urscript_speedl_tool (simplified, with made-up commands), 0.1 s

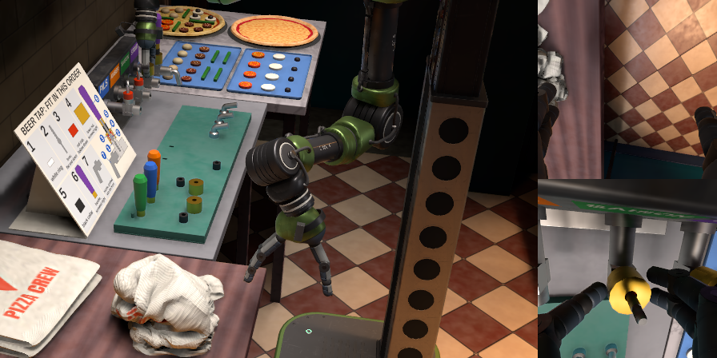R -298 865 2121, -1 97 23, -4 -23 97, 38, tips 0 -28 145, 12 27 146, -12 27 147. L 90 891 1180, -12 98 -15, 99 10 -13, 126, tips 0 75 145, 12 -74 147, -12 -74 147. Base. Camera 994, 3 50 87, 100 -6 0

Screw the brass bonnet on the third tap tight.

right: speedl(in_tool([-0.006, 0.001, 0.001, 0.01, 0.41, -1.88]), a=5)
right: rq_move(175)
right: set_thumb([0.000, 0.000, 0.000])
right: set_index([0.000, 0.000, 0.000])
right: set_middle([0.000, 0.000, 0.000])
left: speedl(in_tool([0.000, 0.000, 0.000, 0.00, 0.00, 0.00]), a=5)
left: rq_move(0)
left: set_thumb([0.000, 0.000, 0.000])
left: set_index([0.000, 0.000, 0.000])
left: set_middle([0.000, 0.000, 0.000])
set_base([0.000, 0.000, 0.00])
